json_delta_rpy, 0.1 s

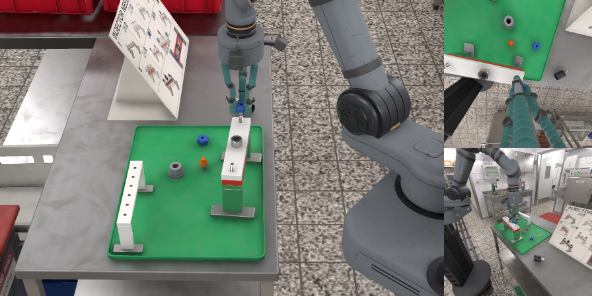R 574 -51 177, 1 -1 -100, 100 3 1, 25. Camera -260 906 1090, 53 -56 -63, -74 -67 -3

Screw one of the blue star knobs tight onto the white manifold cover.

{"arm": {"position": {"x": -0.1, "y": 0.1, "z": 0.0}, "grip": 0.12}}
